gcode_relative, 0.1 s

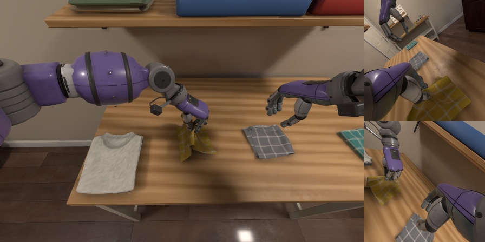R 423 -264 1003, 0 0 -100, 93 38 0, 30, tips 15 24 124, 21 69 125, 4 69 125, -12 70 122. L 460 -44 895, 0 0 -100, 6 100 0, 0, tips 16 -38 125, 22 -52 126, 4 -50 126, -12 -47 122. Base. Head 0 52. Camera 158 0 1317, 62 0 -78, 0 -100 0

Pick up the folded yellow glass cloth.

T1 G91 G1 X0.0 Y0.0 Z0.0 A0.0 B0.0 C0.0 S30.6
T2 G91 G1 X0.5 Y0.8 Z7.2
